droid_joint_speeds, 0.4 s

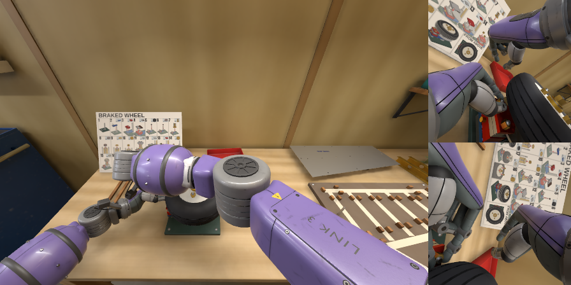R joints 100 -22 -96 50 28 -80 21, 581 162 948, 40 -66 -64, 75 63 -18, 8, tips 15 31 124, 15 63 125, 7 43 74, -10 41 66. L joints 31 48 -26 92 137 -33 -10, 490 156 908, 1 -98 -17, -100 -2 4, 0, tips 15 -36 124, 16 -58 125, 7 -45 63, -10 -42 56. Torso joints 453. Base. Head 0 34. Camera 165 0 1357, 83 0 -56, 0 -100 0

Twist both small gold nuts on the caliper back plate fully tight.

[0.00, 0.00, 0.00, 0.00, 0.00, 0.00, 0.00, 0.92, 0.000, 0.000, 0.000, 0.000, 0.000, 0.000, 0.000, 0.000, 0.000, 0.000, 0.000, 0.000, 0.42, -0.12, -0.15, -0.51, -0.03, -0.75, -0.07, 1.00, 0.000, 0.000, 0.000, 0.000, 0.000, 0.000, 0.000, 0.000, 0.000, 0.000, 0.000, 0.000, 0.000, 0.000, 0.000, 0.000, 0.00, 0.00]
